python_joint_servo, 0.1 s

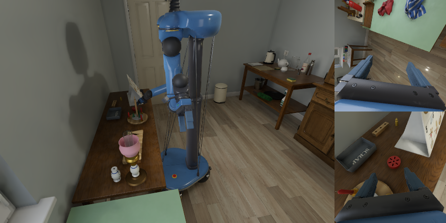R joints 2 -23 94 -48 -40 -111, 388 -334 874, 56 -50 -66, -67 -74 0, 75. L joints 92 6 140 0 -103 99, 68 649 1228, -2 68 -74, 17 -72 -67, 94. Torso joints 844. Base. Camera 182 1246 1668, -5 -86 -50, -100 8 -5
right.servo_j([0.037, -0.395, 1.636, -0.840, -0.705, -1.935])
right.gripper.move(0.075)
left.servo_j([1.601, 0.100, 2.447, 0.003, -1.801, 1.724])
left.gripper.move(0.094)
torso.move(0.844)
base.move(0.000, 0.000, 0.000)

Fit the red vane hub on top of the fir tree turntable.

right.servo_j([0.163, -0.265, 1.552, -0.664, -0.766, -2.101])
right.gripper.move(0.089)
left.servo_j([1.603, 0.099, 2.448, 0.005, -1.802, 1.723])
